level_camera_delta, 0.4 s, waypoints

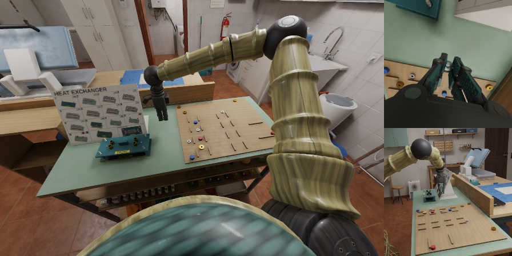R -164 473 554, 1 100 1, -14 0 99, 15. Base. Head -19 46. Camera 597, 0 71 70, 100 0 0

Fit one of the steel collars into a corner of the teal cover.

R417504358500499500494 B500500500
